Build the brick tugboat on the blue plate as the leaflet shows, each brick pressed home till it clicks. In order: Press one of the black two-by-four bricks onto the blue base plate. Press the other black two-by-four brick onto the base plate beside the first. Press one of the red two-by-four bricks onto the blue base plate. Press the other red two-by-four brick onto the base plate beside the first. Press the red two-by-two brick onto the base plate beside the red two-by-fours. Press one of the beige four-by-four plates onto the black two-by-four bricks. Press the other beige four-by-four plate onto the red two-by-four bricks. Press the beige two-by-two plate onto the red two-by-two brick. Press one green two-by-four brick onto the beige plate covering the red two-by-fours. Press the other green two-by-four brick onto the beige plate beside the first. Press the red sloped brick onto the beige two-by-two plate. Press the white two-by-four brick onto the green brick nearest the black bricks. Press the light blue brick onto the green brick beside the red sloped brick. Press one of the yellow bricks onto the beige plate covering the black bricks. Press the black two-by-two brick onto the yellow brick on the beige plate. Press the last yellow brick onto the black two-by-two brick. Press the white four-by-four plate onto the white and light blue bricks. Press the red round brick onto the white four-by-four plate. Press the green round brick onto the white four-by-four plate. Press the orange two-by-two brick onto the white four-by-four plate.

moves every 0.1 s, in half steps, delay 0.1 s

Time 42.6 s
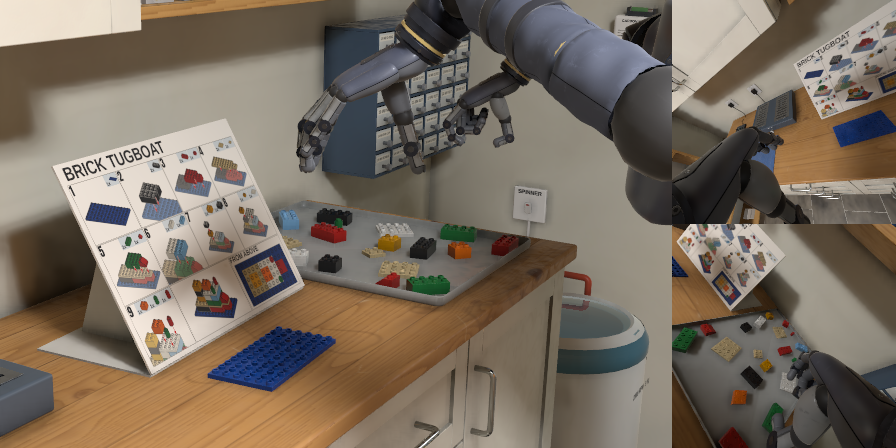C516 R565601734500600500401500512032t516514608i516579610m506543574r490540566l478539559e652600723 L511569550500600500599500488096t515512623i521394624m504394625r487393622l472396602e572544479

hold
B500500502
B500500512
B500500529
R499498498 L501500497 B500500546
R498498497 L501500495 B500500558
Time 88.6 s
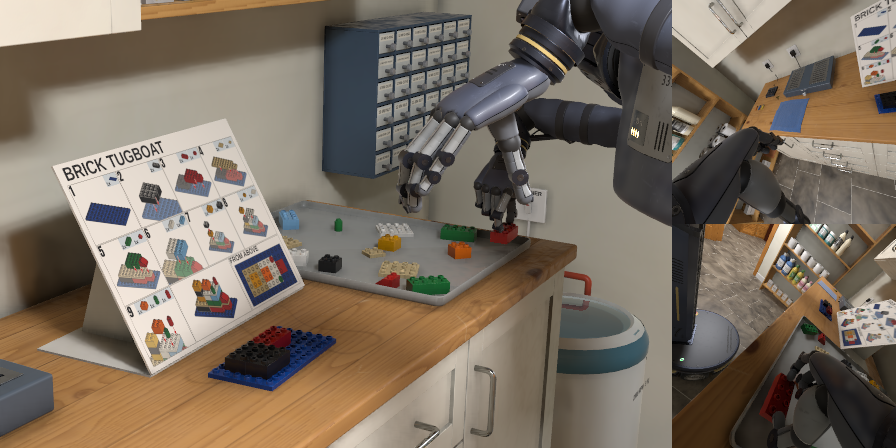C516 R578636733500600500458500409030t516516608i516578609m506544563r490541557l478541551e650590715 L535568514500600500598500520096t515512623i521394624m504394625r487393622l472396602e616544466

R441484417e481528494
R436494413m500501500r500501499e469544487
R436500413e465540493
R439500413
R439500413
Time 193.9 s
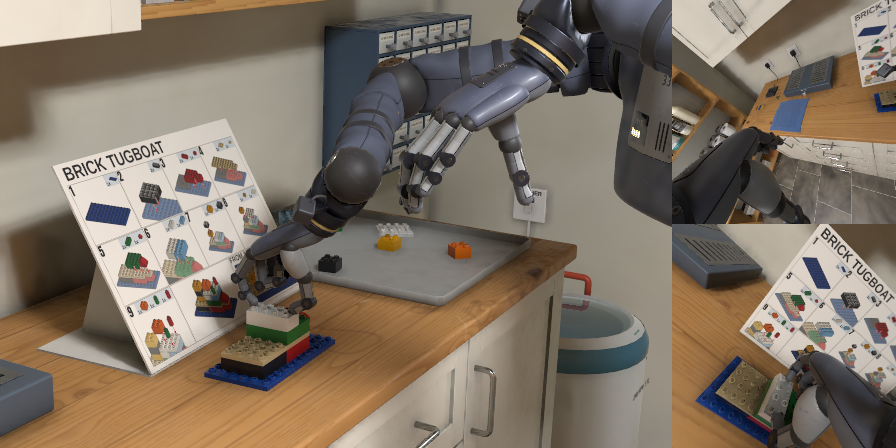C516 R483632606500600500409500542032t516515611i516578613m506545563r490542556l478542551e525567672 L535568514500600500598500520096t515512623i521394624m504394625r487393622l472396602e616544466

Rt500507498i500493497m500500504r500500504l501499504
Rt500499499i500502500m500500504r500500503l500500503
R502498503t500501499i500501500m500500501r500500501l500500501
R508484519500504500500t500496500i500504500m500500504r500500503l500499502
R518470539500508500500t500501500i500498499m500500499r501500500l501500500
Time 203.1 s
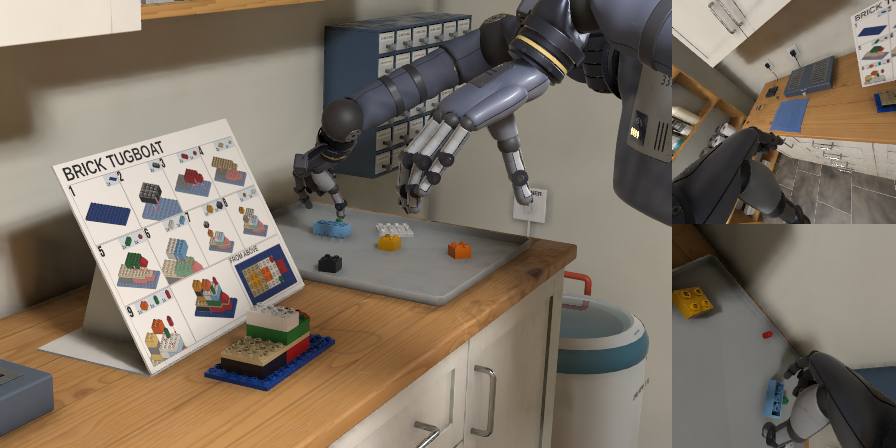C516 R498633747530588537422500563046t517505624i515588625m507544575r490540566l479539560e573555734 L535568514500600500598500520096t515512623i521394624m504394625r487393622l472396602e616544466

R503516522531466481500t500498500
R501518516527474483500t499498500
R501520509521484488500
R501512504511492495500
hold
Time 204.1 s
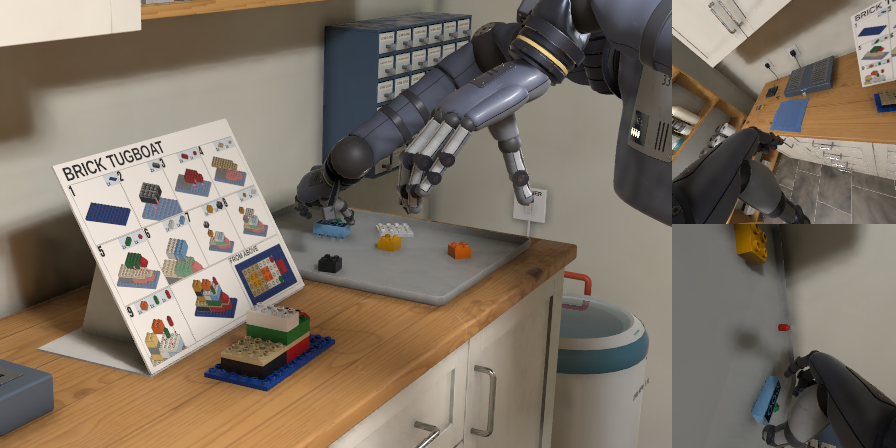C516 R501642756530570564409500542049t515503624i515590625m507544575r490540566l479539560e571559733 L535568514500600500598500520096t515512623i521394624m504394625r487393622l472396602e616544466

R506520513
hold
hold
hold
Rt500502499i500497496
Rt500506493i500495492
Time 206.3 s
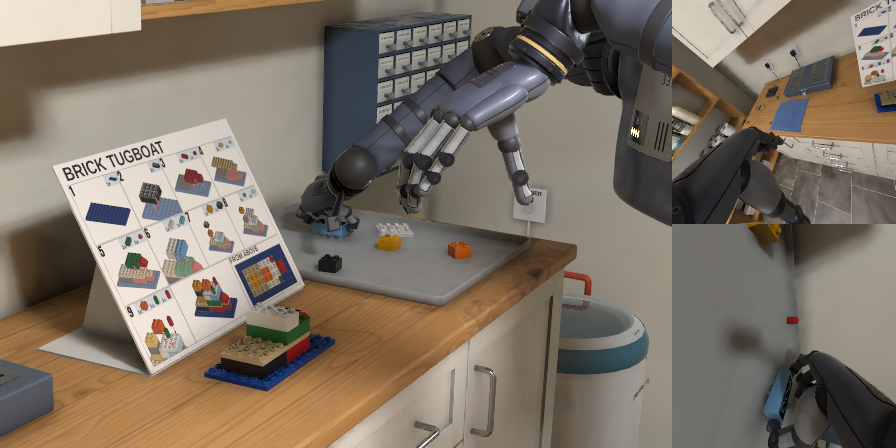C516 R502645758530571564409500542039t515509617i515583618m507544565r490541557l479540552e572561733 L535568514500600500598500520096t515512623i521394624m504394625r487393622l472396602e616544466

Re511514502
hold
Rm500500499r499501499l500501499e511518502
hold
Re511516502
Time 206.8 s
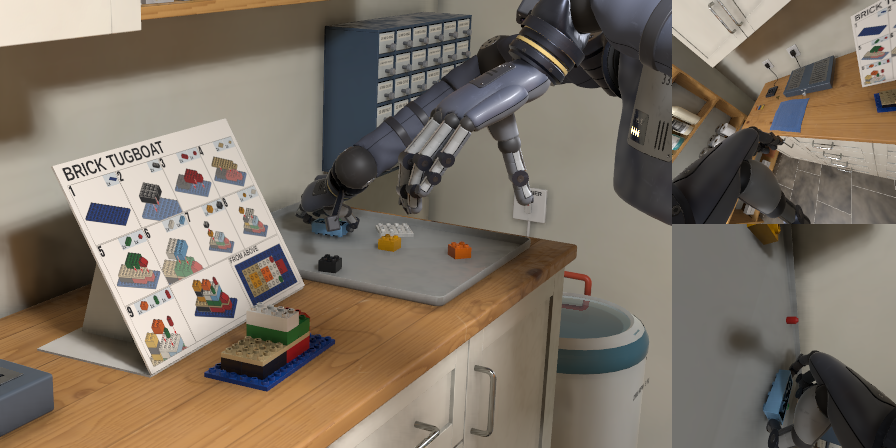C516 R502645758530571564409500542040t515509617i515583618m507545563r490542556l478541551e574564733 L535569514500600500598500520096t515512623i521394624m504394625r487393622l472396602e616544466

Re513520501
Re514524500
hold
Re512520499
R499498498e516526499
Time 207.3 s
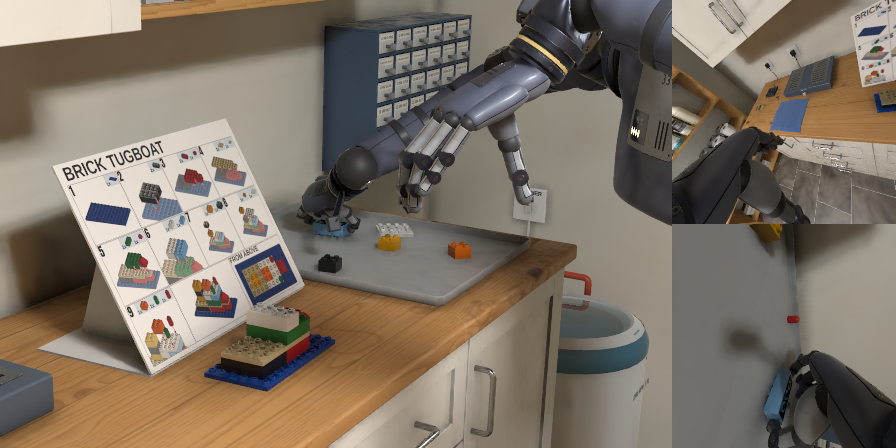C516 R502645758530571564409500542039t515509617i515583618m507545563r490542556l478542551e577568733 L535568514500600500598500520096t515512623i521394624m504394625r487393622l472396602e616544466

Re516526499
Re515528497
Re518534495
R500500500e519536492
Re518540490
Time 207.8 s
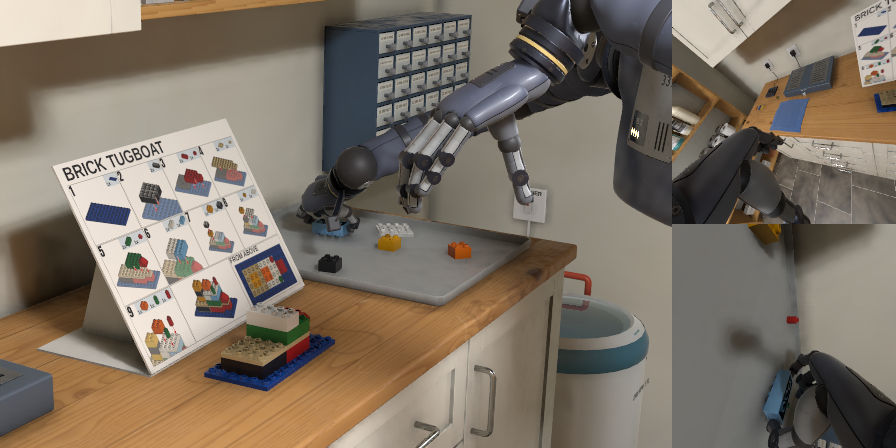C516 R502645758530571564409500542039t515509617i515583618m507545563r490542556l478542551e582576732 L535568514500600500598500520096t515512623i521394624m504394625r487393622l472396602e616544466

Re520544486
R500494500e518540487
R498468501e512510499
R499448498497500502500
R504452495481500511500
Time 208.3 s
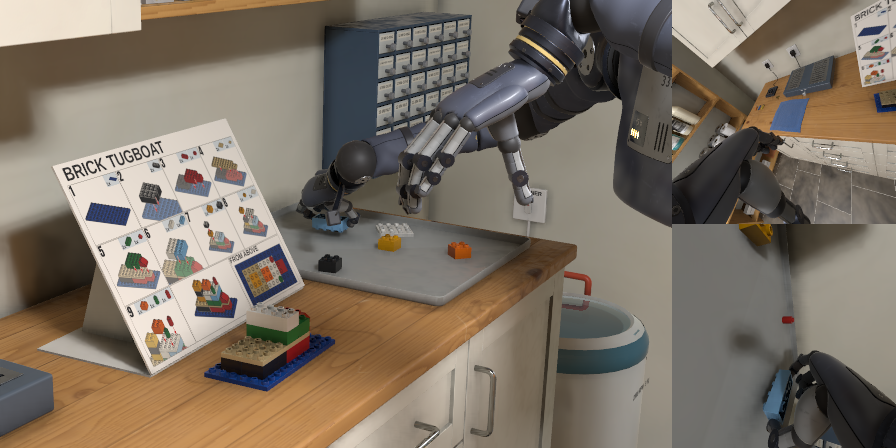C516 R502641758530571564409500542039t515509617i515583618m507545563r490542556l478542551e586585730 L535568514500600500598500520096t515512623i521394624m504394625r487393622l472396602e616544466

R509470489465500517500
R510484486455500519500e544464521
R508492487449500521500e556502507
R509496491448500524500e561530496
R508494497448502524500
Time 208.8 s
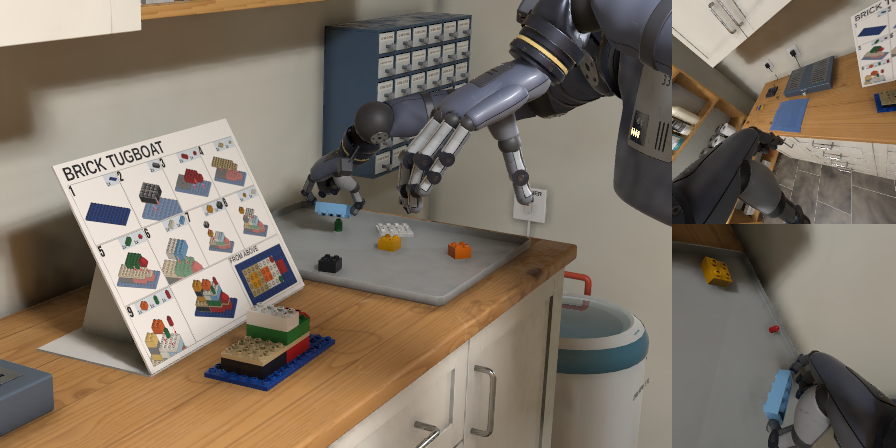C516 R503636753514595529409500542039t515509617i515583618m507545563r490542556l478542551e599578735 L535568514500600500598500520096t515512623i521394624m504394625r487393622l472396602e616544466

R509496496448502524500
R508498494450500526500
R509500496450500526500
R510500493448500524500
R509502491448500524500
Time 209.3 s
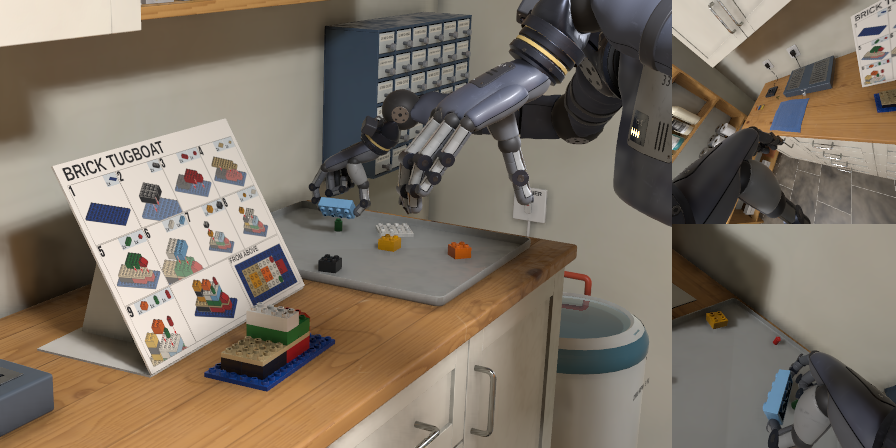C516 R505635750491598481409500542039t515509617i515583618m507545563r490542556l478542551e609588731 L535568514500600500598500520096t515512623i521394624m504394625r487393622l472396602e616544466

R509504491448500524500
R509506491448500524500
R508510490450500523500
R506524488459500519500
R508538487472500512500
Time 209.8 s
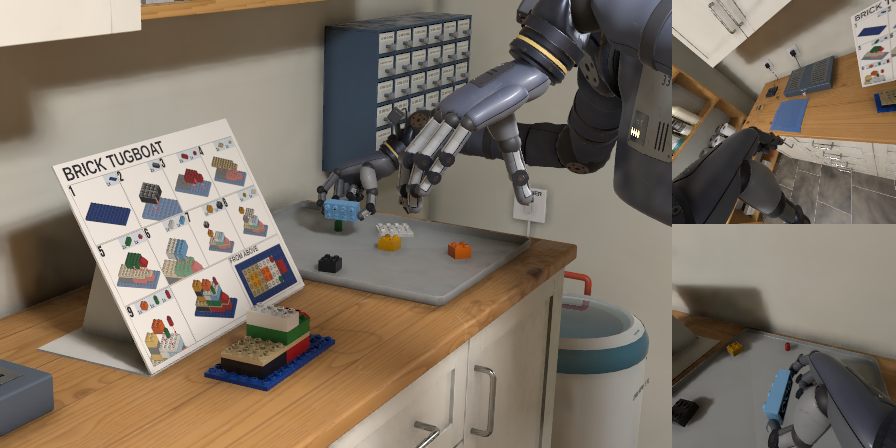C516 R506637747473578443409500542039t515509617i515583618m507545563r490542556l478542551e610598725 L535568514500600500598500520096t515512623i521394624m504394625r487393622l472396602e616544466

R505544489485500506500
R501542494
R500528500
R501516502
hold
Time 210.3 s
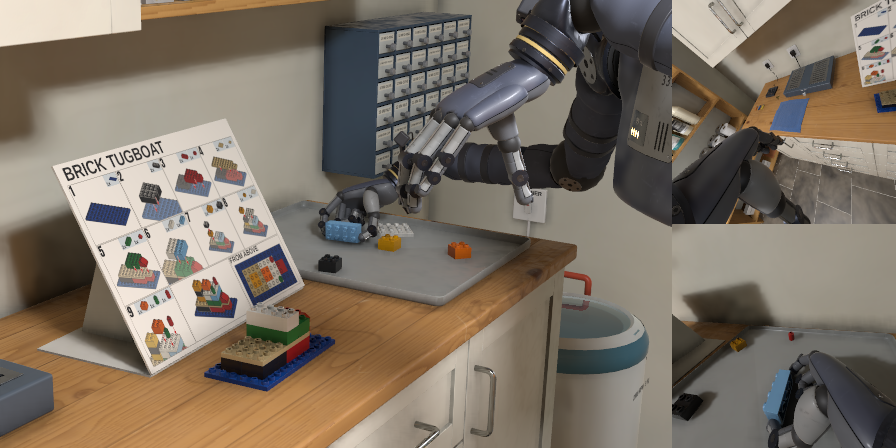C516 R507646745470570436409500542039t515509617i515583618m507545563r490542556l478542551e607604719 L535568514500600500598500520096t515512623i521394624m504394625r487393622l472396602e616544466

hold
Rt500512499i502489497r500501500
Rt500506500i501494499
Rt500500501i500500501r500499500
Rt500499503i499501504r500499500
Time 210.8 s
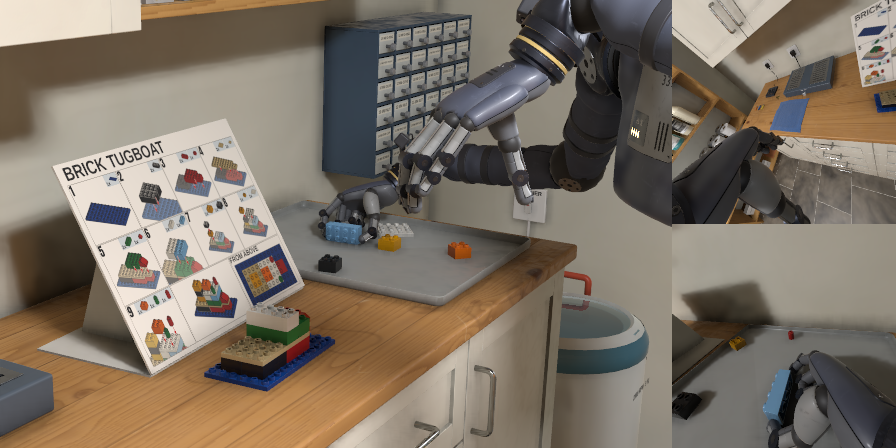C516 R507646745470571436409500543040t515509617i515583617m507545563r490543556l478542551e607605719 L535568514500600500598500520096t515512623i521394624m504394625r487393622l472396602e616544466

Rt501498505i500501505
Rt496498506i500503507
Rt501493505i500509505m500499503r500499502l500499502
Rt498491502i500508503m500499507r500499506l500499503
Rt499490500i500508500m500499509l501498506
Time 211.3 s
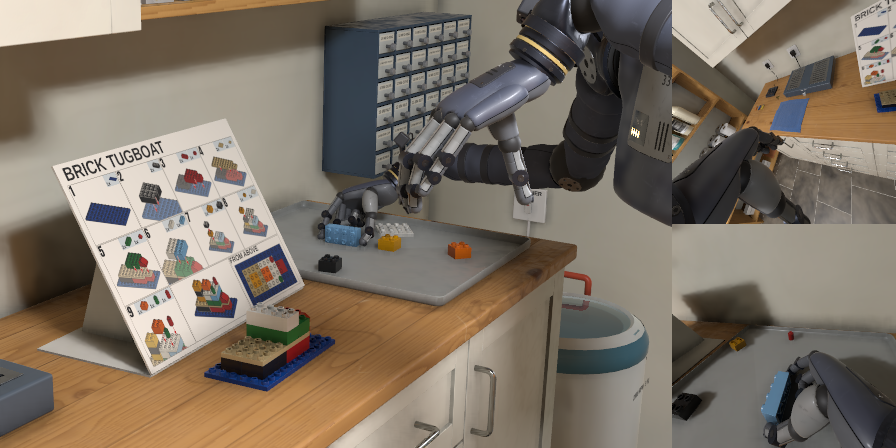C516 R507646745470571436409500543049t515504625i515591626m507544564r490541557l478541551e607605719 L535568514500600500598500520096t515512623i521394624m504394625r487393622l472396602e616544466

Rt500491499i500505499l500500504
Rt503493499i500505499m500500505r500500502l500500502
Rt500495499r500500502l500500502
Rt499500500r500500502
Rt498503500r500500502
Rr500500502l501500502
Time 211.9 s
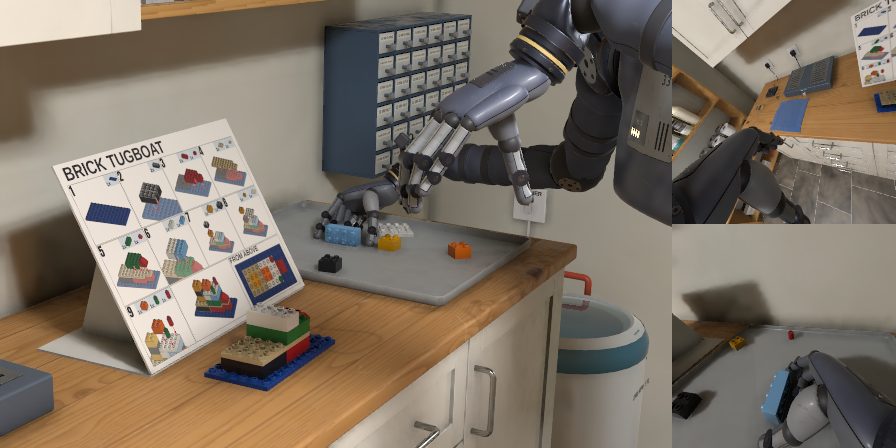C516 R507646745470571436409500542063t516493624i515599625m507543574r490541564l478540557e607605719 L535568514500600500598500520096t515512623i521394624m504394625r487393622l472396602e616544466

R500486500502500499500r500500502
R500464500508500497500t499502500i500499500
R498458501520500491500l500499501
R499468498537500484500
R499478496547500479500
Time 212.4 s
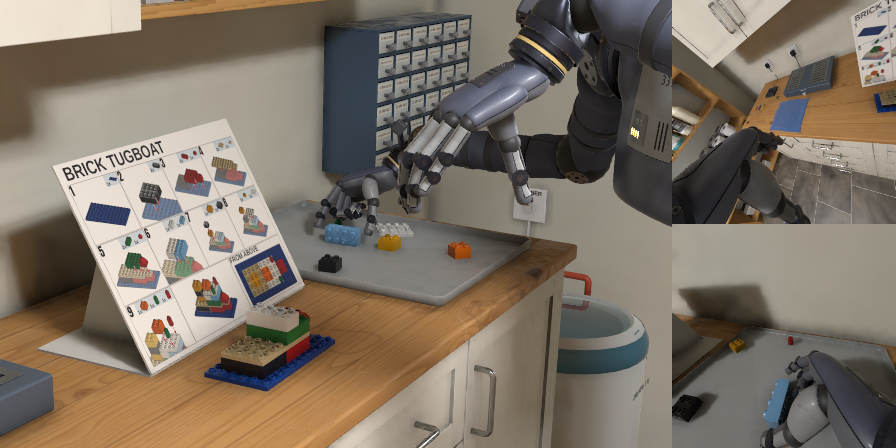C516 R507640745474579444410500543059t515497624i515598625m507543574r490541566l479539559e610601722 L535568514500600500598500520096t515512623i521394624m504394625r487393622l472396602e616544466

R499484496550500477500
R499486496549500476500
R498486494549500476500m500500501
R498488497544500479500
R499490498536500485500
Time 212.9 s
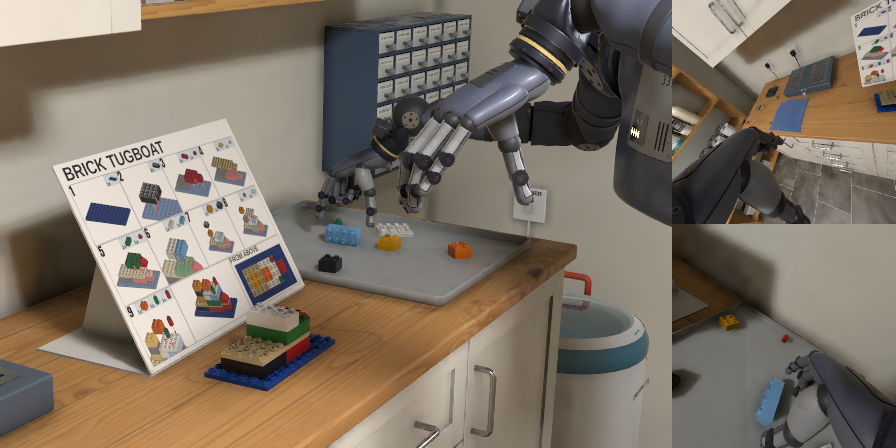C516 R508637746494599486410500543059t515497624i515598625m507543574r490541566l478539560e613589730 L535568514500600500598500520096t515512623i521394624m504394625r487393622l472396602e616544466

R500494500522500489500
R500498500509500496500
R500500500
hold
Rt500502500i500498500
R498496497509500496500t500506500i500494500
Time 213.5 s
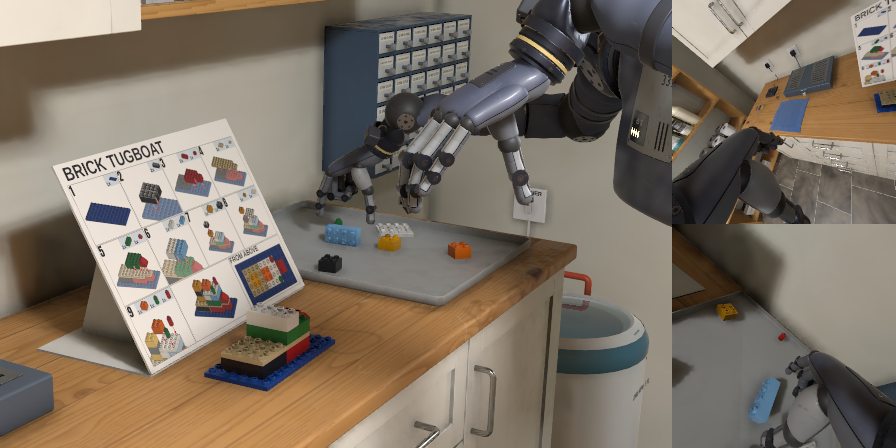C516 R508636746500600500410500543059t515497624i515598625m507543574r490541566l478539560e611585732 L535568514500600500598500520096t515512623i521394624m504394625r487393622l472396602e616544466

R494490487525500487500i500494500
R489490478538500481500t500504501i500497501e455458519
R484498470546500478500t500509501i500492501m500500498r500500499l501500499e433448520
R484504467547500477500t500501500i500498500m499500500r500499500l501500500e422460511
R485504472546500478500e425496494
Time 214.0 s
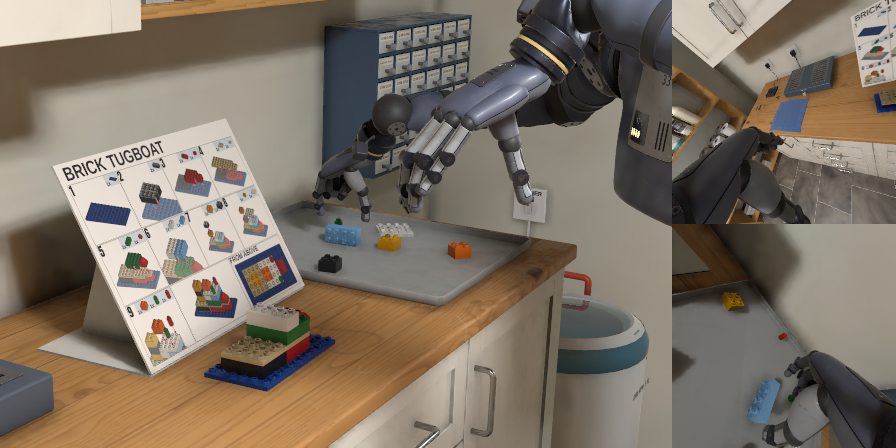C516 R506635742514594530410500543045t515506625i515589626m507543574r490541565l479539559e597576736 L535568514500600500598500520096t515512623i521394624m504394625r487393622l472396602e616544466

R489506478542500480500m500500501r500500501e440536476
R493514483536500482500e457554469
R496516488525500487500
R497510492513500494500
hold
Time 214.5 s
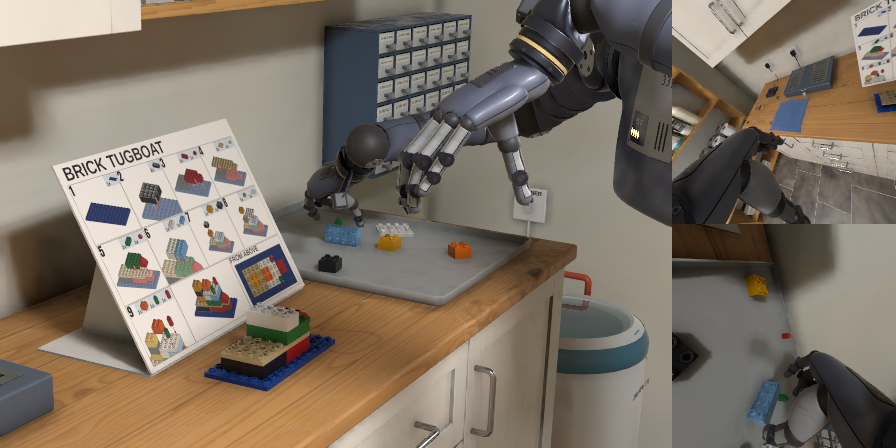C516 R504636738528577557410500543048t515503624i515590625m506543574r490540566l479539560e586585730 L535568514500600500598500520096t515512623i521394624m504394625r487393622l472396602e616544466

hold
hold
R508516514
R512534528
R513540530
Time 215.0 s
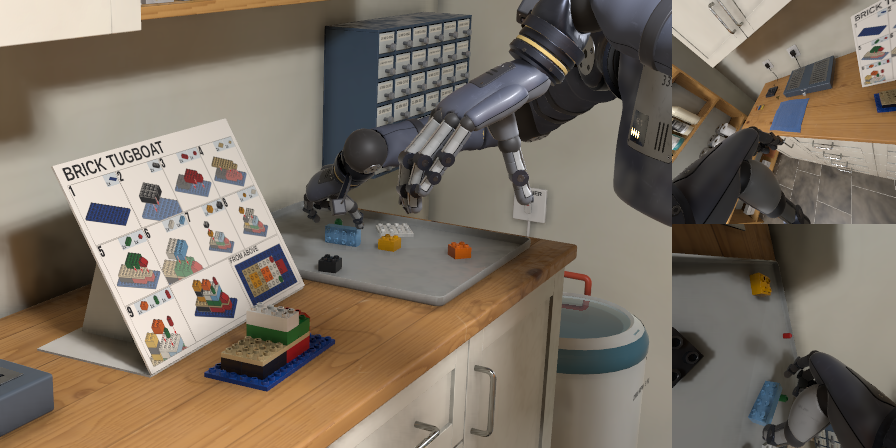C516 R504638739528577558410500543048t515503624i515590625m506543574r490540566l479539560e587585730 L535568514500600500598500520096t515512623i521394624m504394625r487393622l472396602e616544466

R512534524
R506520513
hold
hold
hold
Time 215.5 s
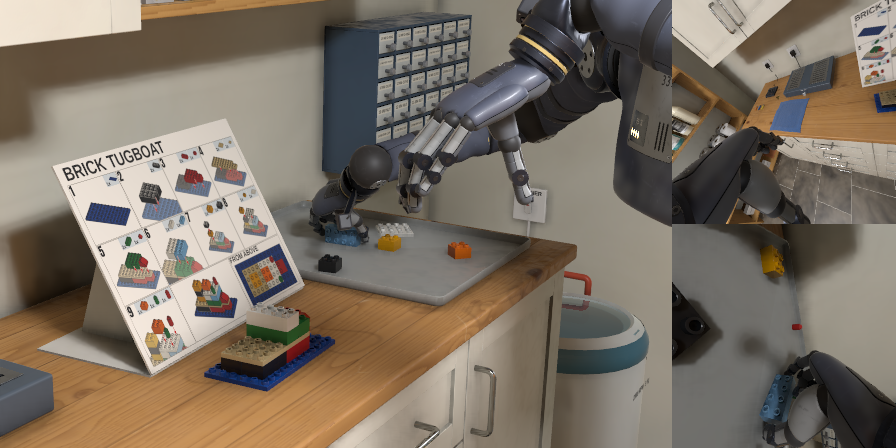C516 R507645745528577558410500543048t515503624i515590625m506543574r490540566l479539560e589586730 L535568514500600500598500520096t515512623i521394624m504394625r487393622l472396602e616544466

Rt500501499i500497496
Rt500505493i500495492
hold
Rt500504493i500497492
Rt500503496i500498498
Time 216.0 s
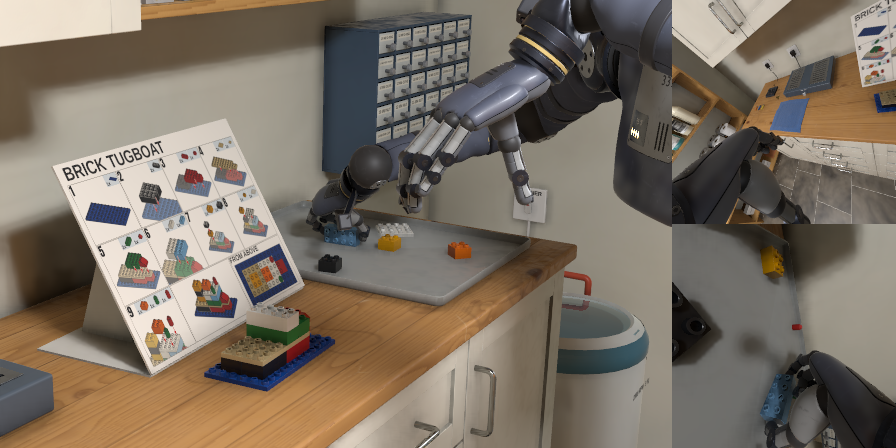C516 R507645744528577558410500543041t515508618i515585618m506543574r490540566l479539560e589586730 L535568514500600500598500520096t515512623i521394624m504394625r487393622l472396602e616544466

Rt500505501i500495502m500500499r500500499l500500499
Rt501510501i501491502m500500497r500500497l500500497
Rt501512501i502487500
Rt501512500m500500497r500500497l501500497
Rt500512498i501487497m500500497r500500497l501501497
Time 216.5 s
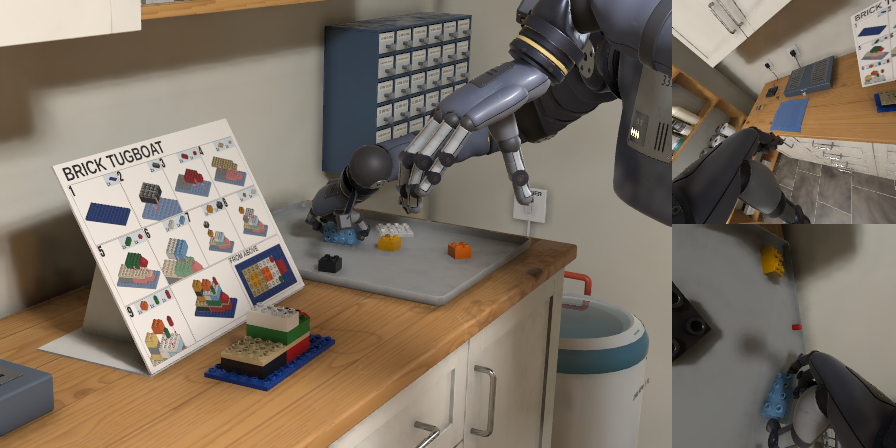C516 R507645744528577558410500543039t516510618i515584618m506543572r490540564l479539557e589586730 L535568514500600500598500520096t515512623i521394624m504394625r487393622l472396602e616544466

Ri500488498m500500497
Rm500500497r500500497l500500498
Rm500500497r500500497l500500498
R500496500
R500470497m500500497r500501497l500501498
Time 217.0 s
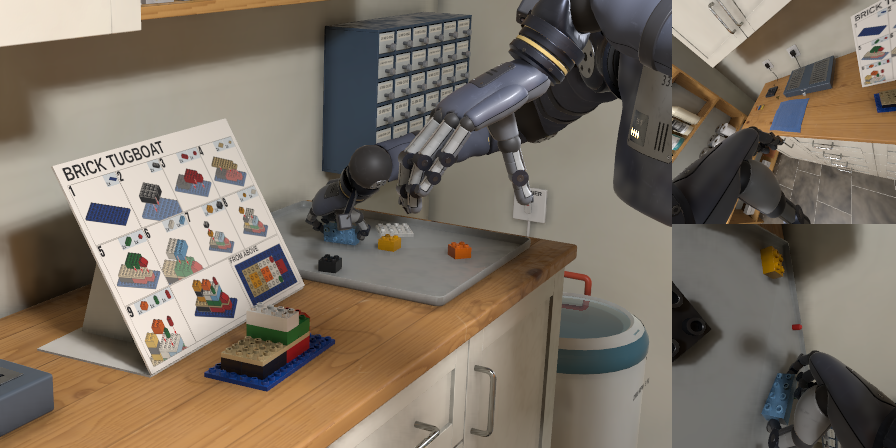C516 R507645744528577558410500543039t515510617i515583618m506543568r490540560l479539554e589586730 L535568514500600500598500520096t515512623i521394624m504394625r487393622l472396602e616544466

R503444493497500502500
R505450489480500509500
R508472487461500518500t501513499m500501498r500501499l500501499
R508486487450500523500
R508492490445500526500
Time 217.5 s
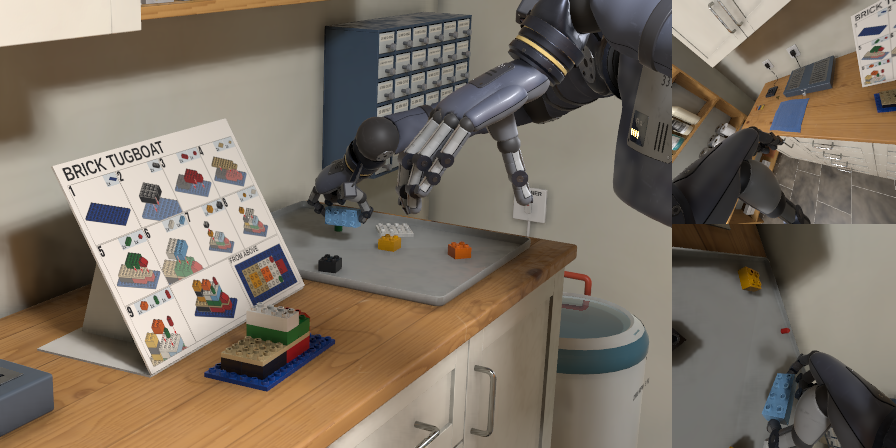C516 R507636742522586546410500543039t515510617i515583618m506544564r490541557l479541552e594577735 L535568514500600500598500520096t515512623i521394624m504394625r487393622l472396602e616544466

R510496493445500526500m500501499r499501499l500501499
R509496496445500526500
R508498494445502526500
R508500494445502526500
R510502493446500528500
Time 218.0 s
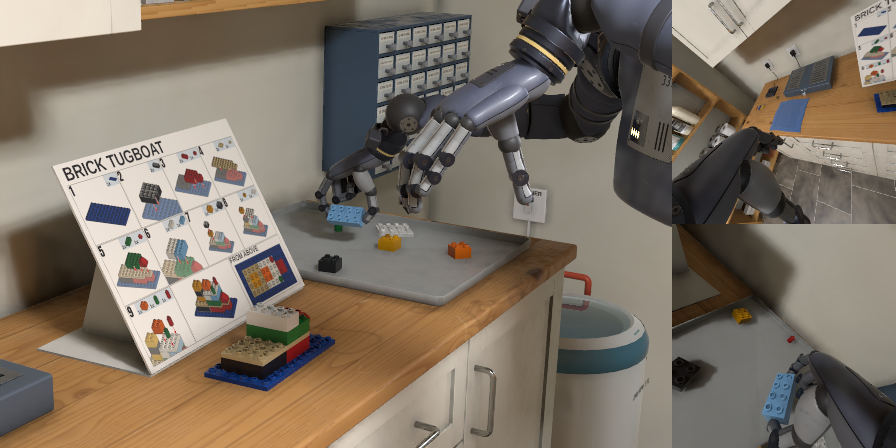C516 R509635737499600496410501543040t515510617i515583618m506545563r490542556l478542551e612587731 L535568514500600500598500520096t515512623i521394624m504394625r487393622l472396602e616544466

R509502491446500528500
R509504491445500526500
R508508490447500525500
R506522488454500522500
R505538487465500517500
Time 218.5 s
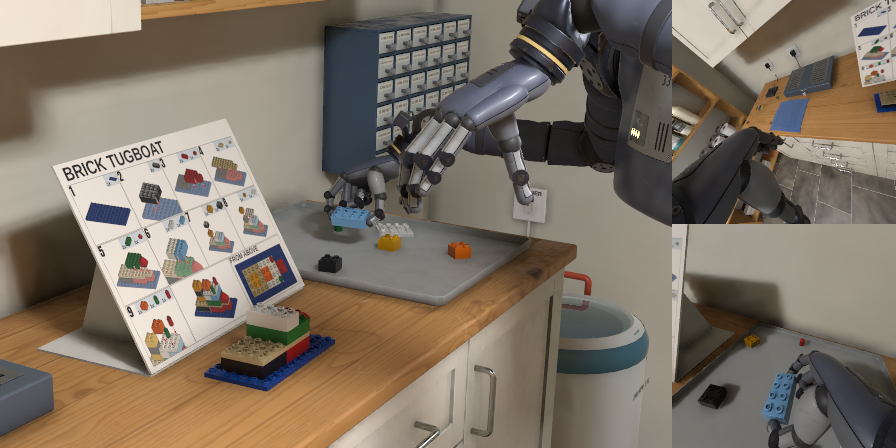C516 R510636733474580446410500543040t515510617i515583618m506545563r490542556l478542551e620601721 L535568514500600500598500520096t515512623i521394624m504394625r487393622l472396602e616544466

R505546489481500508500
R501546494494500502500
R500534497
R500518500
hold
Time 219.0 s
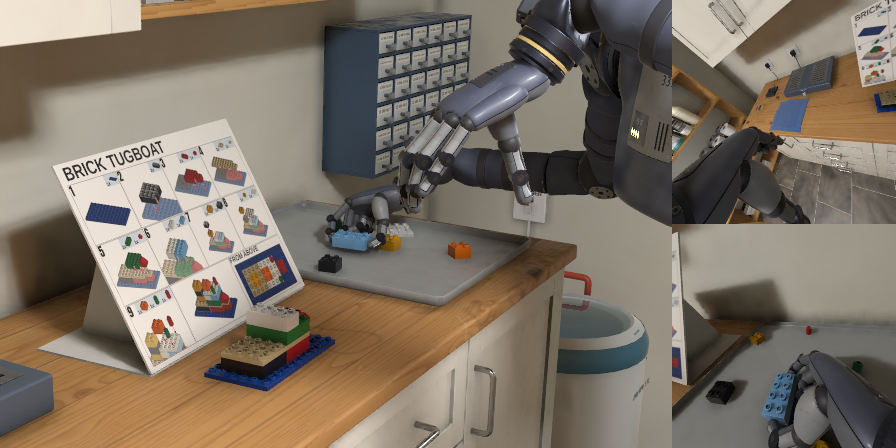C516 R511646731469571436410500543040t515510617i515583618m506545563r490542556l478542551e618607716 L535568514500600500598500520096t515512623i521394624m504394625r487393622l472396602e616544466

R500500500
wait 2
Rt500506500i501494499
Rt500501500i500499500
Rt500499502i500501503
Rt500498505i500500505
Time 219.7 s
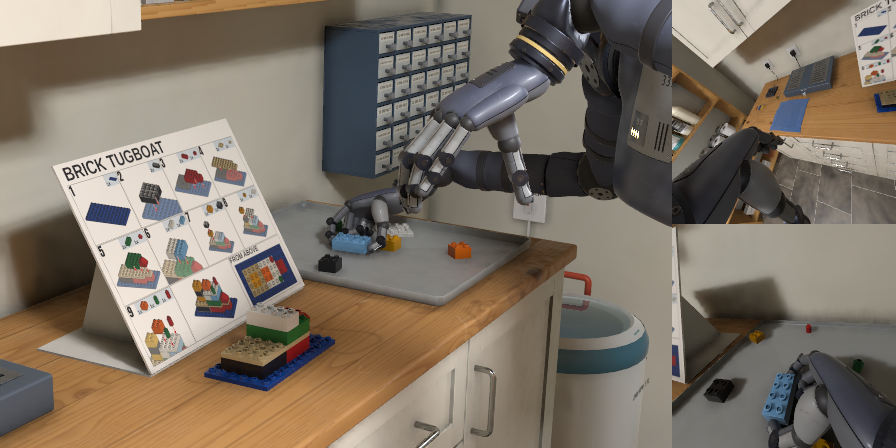C516 R511647731469571436410500543041t515509617i515584618m506545563r490542556l478542551e618607716 L535568514500600500598500520096t515512623i521394624m504394625r487393622l472396602e616544466

Rt500497507i500502507
Rt500493505i500506505m500499503r500499502l500499501
Rt500490503i500511503m500499506r501497503l501497503
Rt500490500i501512500r500499506l500499504
Rt499491499i500510499m500500506r500499504l501498504
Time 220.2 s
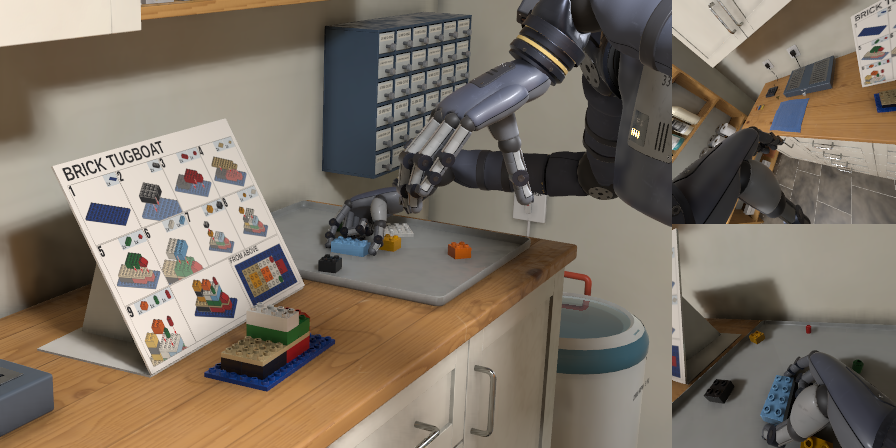C516 R511646731469571437410500543051t516502625i515591626m506544565r490541557l478541552e618607716 L535568514500600500598500520096t515512623i521394624m504394625r487393622l472396602e616544466

Rt501493499i500504500m500500506r500500503l501499506
Rt500496499i500499500m500499505r500500502
Rt499498499r500500502
Rt499506501i500495501r500500503
Rt499513502i500490502m500500498r500500501l500501499
